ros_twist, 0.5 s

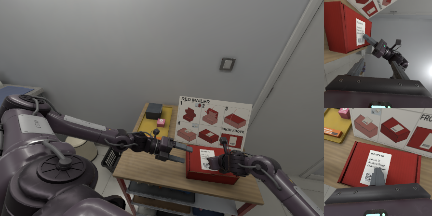R 560 103 953, 35 45 -82, 79 -62 0, 0. L 431 189 1064, 51 -82 -26, 14 -22 97, 80. Base. Head 40 38. Camera 122 59 1570, 60 51 -62, 64 -76 0

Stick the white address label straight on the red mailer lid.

right_twist: {linear: {x: -0.045, y: -0.029, z: -0.027}, angular: {x: 0.00, y: 0.00, z: 0.00}}
right_gripper: {position: 0.000}
left_twist: {linear: {x: -0.002, y: -0.001, z: 0.001}, angular: {x: 0.00, y: 0.00, z: 0.00}}
left_gripper: {position: 0.080}
cmd_vel: {linear: {x: 0.000, y: 0.000}, angular: {z: 0.000}}
head: {pan: 0.00, tilt: 0.00}
